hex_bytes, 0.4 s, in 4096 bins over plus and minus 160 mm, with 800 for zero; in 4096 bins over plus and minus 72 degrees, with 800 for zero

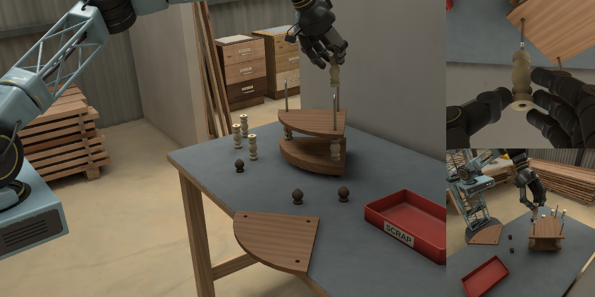R 280 305 1304, 44 87 23, -47 0 88, 26, tips 0 -23 175, 30 21 177, 0 26 178, -30 20 177. Base. Camera 684, -4 39 92, 99 10 0

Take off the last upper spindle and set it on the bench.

89B65589182E7F786CEE0800800800800800800800800800800800800800800800
